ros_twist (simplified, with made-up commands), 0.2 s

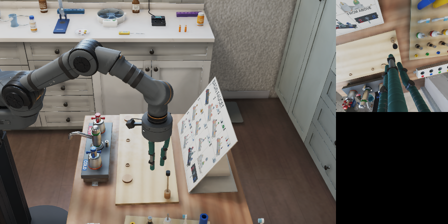R 596 -244 171, -1 1 -100, 48 -88 -1, 30. Base. Camera 532 -1168 1093, 9 79 -60, 100 -8 4

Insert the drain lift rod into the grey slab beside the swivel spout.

twist: {linear: {x: 0.146, y: -0.075, z: 0.003}, angular: {x: 0.00, y: 0.00, z: 0.00}}
gripper: {position: 0.030}
cmd_vel: {linear: {x: 0.000, y: 0.000}, angular: {z: 0.00}}
